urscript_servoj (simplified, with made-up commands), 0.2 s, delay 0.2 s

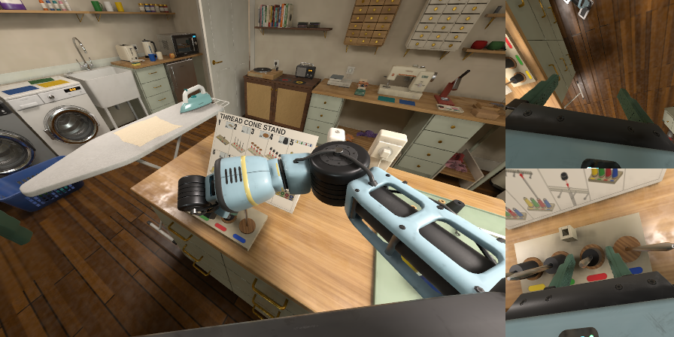R joints 102 -6 -105 80 -117 91 126, 492 46 78, 40 -28 -87, -59 -80 -1, 58. L joints 133 89 -86 132 -69 111 -108, 280 396 311, 0 0 -100, -43 90 0, 110. Torso joints 478. Base. Camera 146 -8 566, 74 -7 -67, -10 -100 0
right: servoj([1.7779, -0.1002, -1.8401, 1.3956, -2.0359, 1.5826, 2.2078])
right: rq_move(121)
left: servoj([2.3127, 1.5490, -1.5028, 2.2983, -1.1962, 1.9407, -1.8768])
left: rq_move(0)
set_torso([0.478])
set_base([0.000, 0.000, 0.0000])

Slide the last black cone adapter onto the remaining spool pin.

right: servoj([1.9270, -0.0077, -1.7484, 1.5354, -1.9188, 1.6833, 2.2034])
left: servoj([2.3159, 1.5476, -1.5000, 2.2986, -1.1932, 1.9428, -1.8741])
set_base([0.000, 0.000, -0.0001])
